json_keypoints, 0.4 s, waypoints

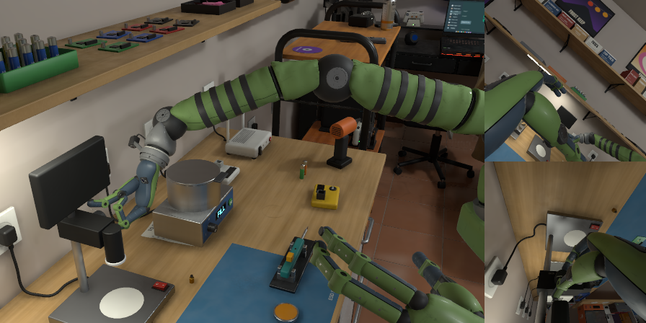R 911 -457 1014, 88 46 -10, -21 20 -96, 25, tips 16 10 146, 15 67 144, 6 34 80. L 669 75 1226, -5 -100 -1, -92 5 -40, 118, tips 15 27 141, 23 -110 144, 6 -110 144. Camera 959 389 1535, -35 -82 -45, -92 39 0
{"right": {"points": [804.8, -512.0, 1026.1, 915.7, -461.7, 1036.0, 906.1, -452.5, 992.5], "thumb": [15.9, 10.2, 146.3], "index": [15.3, 67.0, 144.2], "middle": [6.1, 34.3, 80.1]}, "left": {"points": [674.8, 194.9, 1227.8, 605.4, 78.7, 1198.9, 732.1, 71.5, 1253.5], "thumb": [15.1, 27.5, 140.9], "index": [23.2, -110.2, 143.8], "middle": [6.1, -110.3, 143.7]}}

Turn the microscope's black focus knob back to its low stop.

{"right": {"points": [805.0, -511.8, 1026.3, 915.0, -460.8, 1032.8, 907.1, -453.0, 996.8], "thumb": [15.0, 17.5, 146.4], "index": [15.3, 68.0, 143.3], "middle": [6.3, 33.7, 80.6]}, "left": {"points": [674.7, 195.4, 1227.8, 605.4, 79.1, 1198.9, 732.0, 72.0, 1253.6]}}
